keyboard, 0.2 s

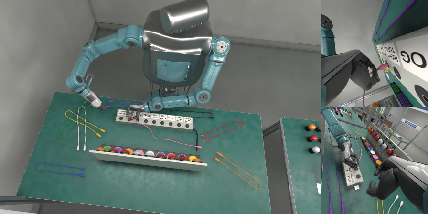R -312 1099 508, 21 97 14, 56 0 -83, 9, tips 17 30 106, 18 64 108, 6 44 74. L -171 1212 464, -56 43 -71, 80 7 -60, 0, tips 17 -42 106, 19 -50 107, 7 -45 63. Base. Camera 1293, 3 91 41, 100 -3 0

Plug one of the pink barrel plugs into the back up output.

R> x1 L> f1
